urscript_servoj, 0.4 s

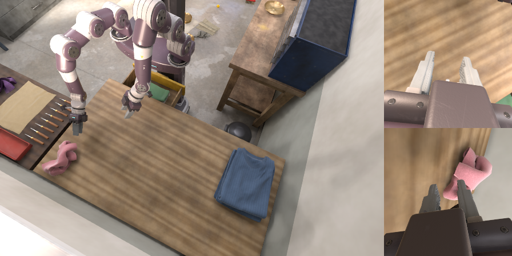R joints 5 73 7 84 -22 -36 -93, 652 -187 863, 76 16 -63, 57 32 76, 30. L joints -4 28 1 132 -61 -22 29, 466 86 1052, 45 -36 -82, -63 -78 0, 43. Torso joints 795. Base. Camera 705 518 1884, -35 -10 -93, -43 90 7
servoj([0.0813, 1.2803, 0.1181, 1.4611, -0.3923, -0.6205, -1.6246]) # right
rq_move(173) # right
servoj([-0.0726, 0.4947, 0.0108, 2.3044, -1.0576, -0.3867, 0.5063]) # left
rq_move(139) # left
set_torso([0.795])
set_base([0.000, 0.000, 0.0000])

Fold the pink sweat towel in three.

servoj([0.1230, 1.3441, 0.0918, 1.3641, -0.6031, -0.6142, -1.7296]) # right
set_base([0.000, 0.000, -0.0001])
